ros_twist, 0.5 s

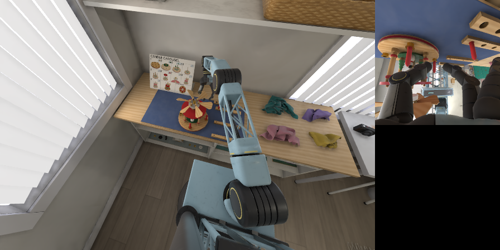R 742 256 121, -68 -22 -70, 27 -96 4, 26, tips 0 -26 176, 30 124 157, 0 23 178, -30 125 157. Base. Camera 6 222 899, 49 13 -86, 26 -96 0

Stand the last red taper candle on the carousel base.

twist: {linear: {x: 0.008, y: -0.182, z: -0.016}, angular: {x: 0.00, y: 0.01, z: 1.31}}
gripper: {position: 0.025}
thumb: {thumb_x: 0.000, thumb_y: 0.000, thumb_z: 0.000}
index: {index_x: 0.000, index_y: 0.001, index_z: -0.002}
middle: {middle_x: 0.000, middle_y: 0.000, middle_z: 0.000}
ring: {ring_x: 0.000, ring_y: 0.000, ring_z: 0.000}
cmd_vel: {linear: {x: 0.000, y: 0.000}, angular: {z: 0.000}}
